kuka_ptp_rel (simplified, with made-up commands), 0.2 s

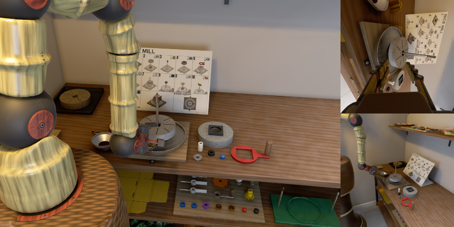R joints 39 13 80 92 -16 -64 -96, 472 -269 119, 80 -33 -50, 49 -12 86, 54. Torso joints 397. Base. Camera -502 -225 840, 84 -10 -54, -11 -99 1

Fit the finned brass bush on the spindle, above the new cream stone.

PTP_REL {A1 -6.72, A2 -5.37, A3 -3.47, A4 6.75, A5 10.02, A6 7.77, A7 1.76}
